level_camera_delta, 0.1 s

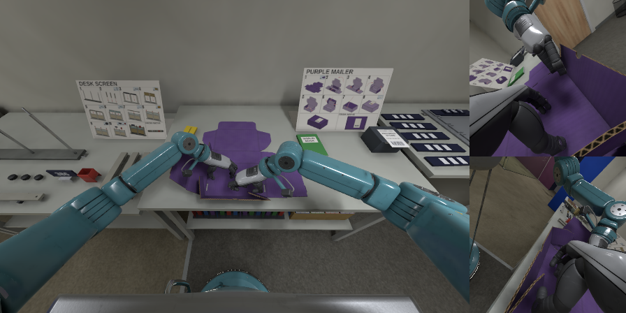R 39 518 270, -1 100 0, -99 -1 11, 29, tips 16 16 107, 16 77 108, 6 44 74. L -51 543 353, 1 100 0, -99 1 -15, 59, tips 16 -9 124, 21 -83 125, 4 -84 125. Base. Head 0 50. Camera 560, 0 76 64, 100 0 0

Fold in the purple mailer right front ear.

R509460502500500500501t500500500i500500500m500500500 L496517499499500502499t499498500i499499500m500500500 E501500
